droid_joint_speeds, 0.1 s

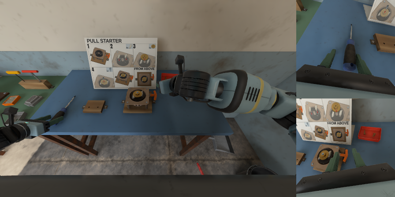R joints 105 37 -78 122 -145 75 65, 563 -72 156, 74 28 -62, 35 -94 0, 40. L joints 119 101 -121 121 26 -19 -124, 454 484 18, 78 -8 -62, -11 -99 0, 60. Torso joints 375. Base. Head 0 50. Camera 203 0 473, 64 0 -76, 0 -100 0

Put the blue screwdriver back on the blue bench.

[0.00, 0.00, 0.00, 0.00, 0.00, 0.00, 0.00, 0.64, 0.00, 0.00, 0.00, 0.00, 0.00, 0.00, 0.00, 0.45, 0.000, 0.000, 0.000, 0.00, 0.00, 0.00]
